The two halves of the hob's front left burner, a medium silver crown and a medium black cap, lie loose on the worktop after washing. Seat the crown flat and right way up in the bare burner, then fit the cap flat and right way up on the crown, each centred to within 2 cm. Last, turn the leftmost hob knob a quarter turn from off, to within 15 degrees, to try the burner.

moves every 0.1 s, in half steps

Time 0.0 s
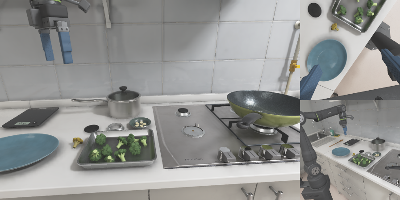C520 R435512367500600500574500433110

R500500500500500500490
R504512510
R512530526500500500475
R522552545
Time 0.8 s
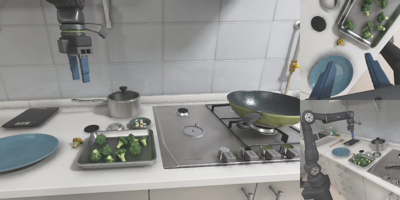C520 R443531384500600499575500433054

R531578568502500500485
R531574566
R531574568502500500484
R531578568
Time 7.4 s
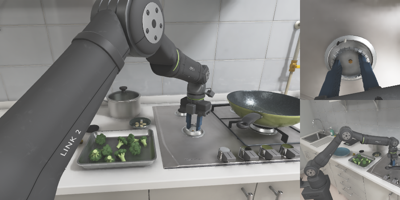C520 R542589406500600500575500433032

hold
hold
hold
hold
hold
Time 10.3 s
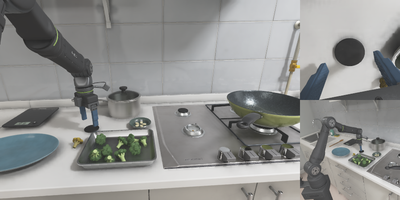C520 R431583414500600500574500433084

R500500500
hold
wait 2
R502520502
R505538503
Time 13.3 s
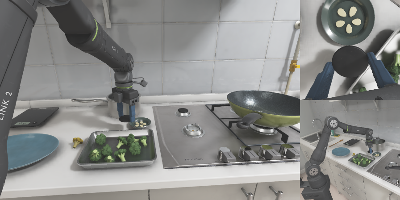C520 R475578411499600500574500433062

R612500492
R616500491
R614500490
R616500489
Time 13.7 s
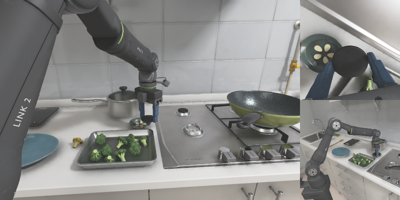C520 R498578409500600500575500433062

R614500490
R614498492
R616500491
R614502492
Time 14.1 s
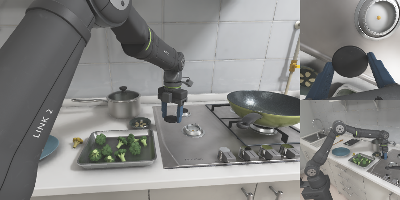C520 R522578407499600500574500433062

R606504491
R588510492
R564516494
R534514497
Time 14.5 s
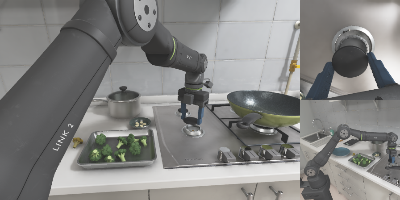C520 R540580405500600500574500433062

hold
hold
hold
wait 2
R498498502
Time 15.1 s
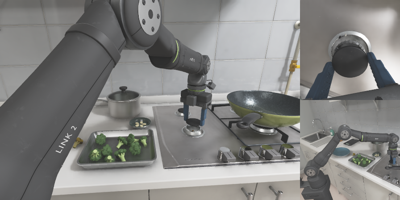C520 R542581405500600500574500433062

hold
hold
hold
R500512500
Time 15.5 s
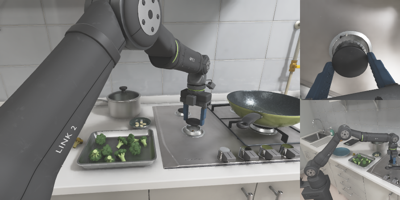C520 R541581406500600500574500433062

R500522500
R500528500
R500522500
R500518500
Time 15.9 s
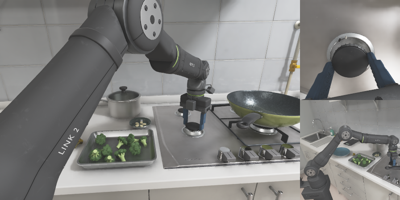C520 R541586406500600500574500433062

R500512500500500500514
R500508500
hold
hold
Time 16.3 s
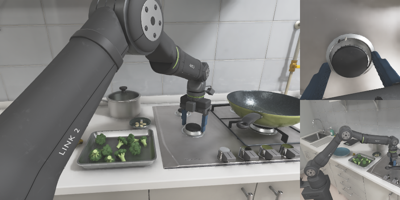C520 R541587406500600500574500433076

hold
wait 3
R501476496496496499500
R503452491492490499500
R507446479484482501500
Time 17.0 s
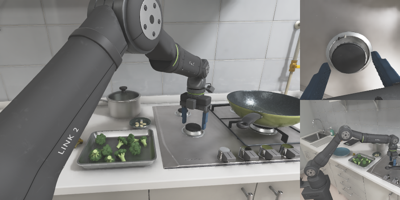C520 R541584405500600498576499435076

R514462463476476502496
R519476452472472503500
R520486446472470503491
R519494442472470505500
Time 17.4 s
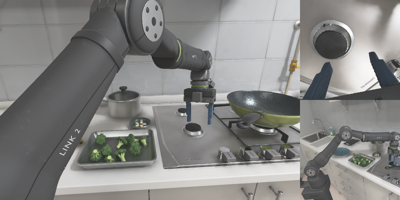C520 R544577397501598482586490450069

R519496444471472507495
R521498444471472509500
R521500444471472509495
R521500442471472511500
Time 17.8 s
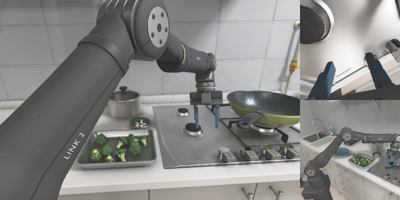C520 R549576384502592461596487474057

R519502444471474511500
R521504442470474513500
R518508446472474515500
R517516453472474517500
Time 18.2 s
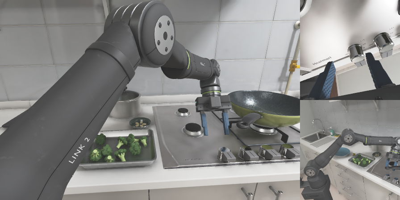C520 R553577374503584446599492492057

R512522462474478514500
R506518477483488509500
hold
hold
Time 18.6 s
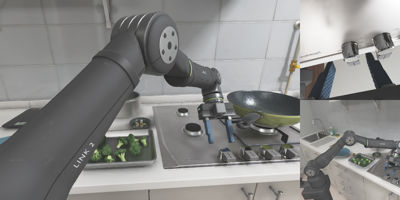C520 R555580367503576435600500505057

hold
R502514488
R504530475
R503534469
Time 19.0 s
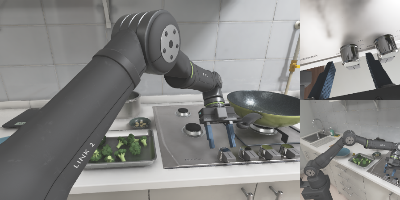C520 R555584364503576435600500505057

R500528476
R500516486
R501506494
hold
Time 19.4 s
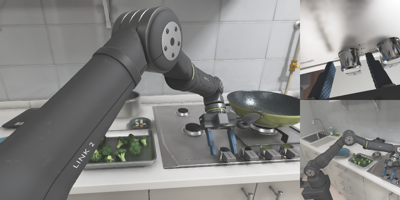C520 R556587361503576435600500505057

R500500500500498500467
hold
hold
hold
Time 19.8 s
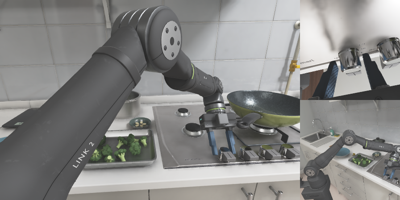C520 R556587361504576435600500506037

hold
hold
R498500500500498500500
R498500500500486500500
R500500500500470500500
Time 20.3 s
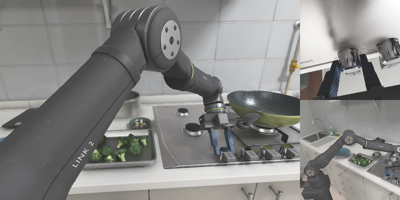C520 R556587361506576435600500510037

R500500500500460500500
R500500500500460500500
R500500500500462500500
R500500500500460500500
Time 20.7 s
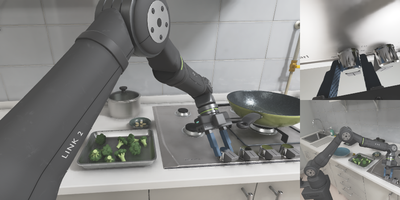C520 R556587361524576439593500537037

R500500500500460500500
R500500500500460500500
R500500500500460500500
R500500500500460500500
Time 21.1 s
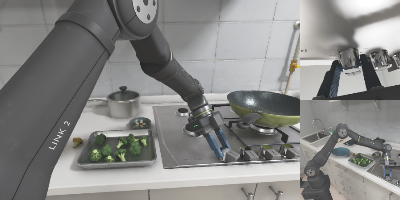C520 R556587361540576449578500562037

R500500502500460500500
R500500502500460500500
R500500502500460500500
R500500502500460500500
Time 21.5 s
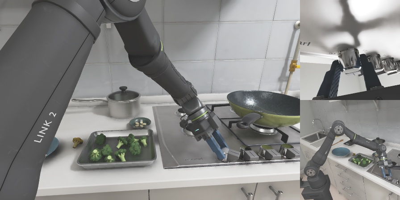C520 R556587361552576460560500580037

R500500502500460500500
R500500502500460500500
R500500502500460500500
R500500502502460500500
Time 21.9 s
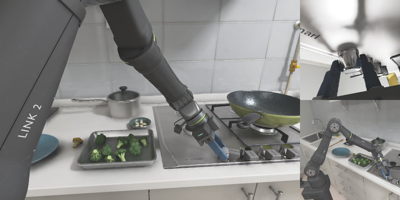C520 R556587362562575479532501595037

R500500502502460500500
R500500502502460500500
R500500502502460500500
R500500502502462500500
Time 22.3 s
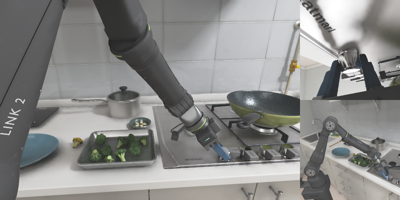C520 R556587362566575495507501600037

R498500502502478500500
hold
hold
R500500502502500502519
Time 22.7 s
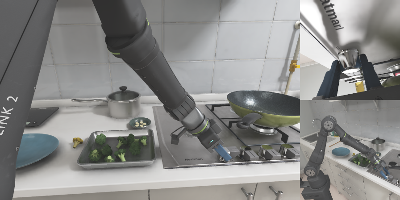C520 R556587362566575504493501600037

hold
hold
hold
hold
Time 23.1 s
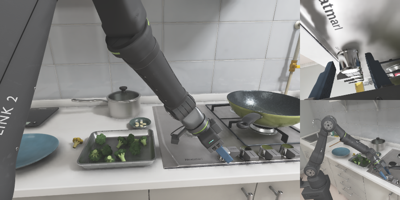C520 R556587362565575505493500600056

R500500498500500500500
R496496499
R482474499
R465450498
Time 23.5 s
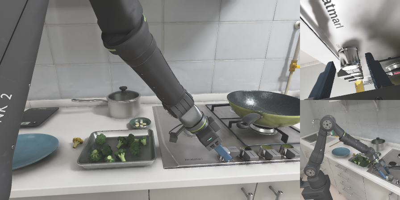C520 R554584362566575505493500600056

R453422496
R449410496
R457414497
R467432497
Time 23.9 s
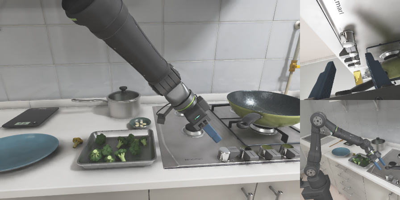C520 R545566361566575505493500600056

R484464499
hold
hold
R502500500
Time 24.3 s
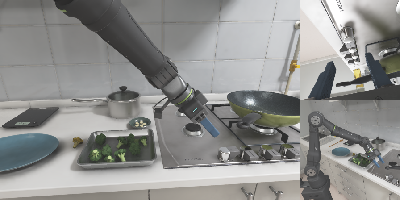C520 R543563361565575505493500600056

hold
hold
hold
hold
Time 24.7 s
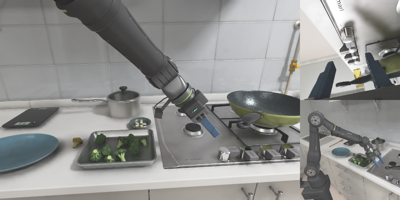C520 R543563361565575504493500600056

hold
hold
hold
hold
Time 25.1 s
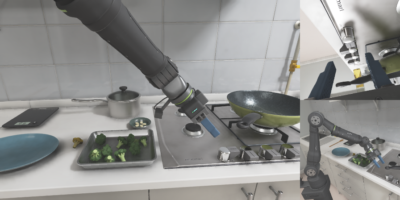C520 R543563361565575505493500600056

done
